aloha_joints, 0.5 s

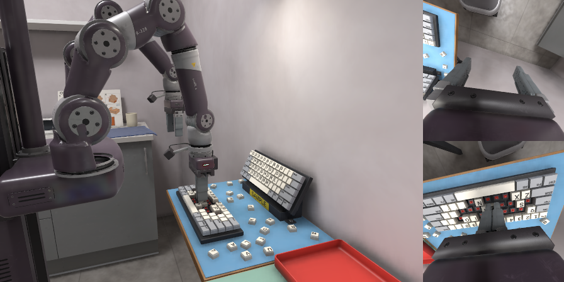R joints -7 20 29 118 -1 13 15, 350 -153 43, 0 0 -100, 13 99 0, 6. L joints -2 6 20 113 0 42 2, 382 178 177, 0 0 -100, 0 100 0, 94. Torso joints 692. Base. Camera 67 -816 369, 42 88 -22, 90 -44 -2
[-0.034, 0.098, 0.353, 1.966, -0.001, 0.726, 0.034, 1.00, -0.126, 0.352, 0.500, 2.063, -0.014, 0.230, 0.266, 0.06, 0.692, 0.000, 0.000, 0.000]

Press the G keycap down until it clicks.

[-0.035, 0.102, 0.351, 1.961, -0.001, 0.731, 0.036, 1.00, -0.125, 0.388, 0.515, 2.040, -0.016, 0.201, 0.267, 0.08, 0.691, 0.000, 0.000, 0.000]
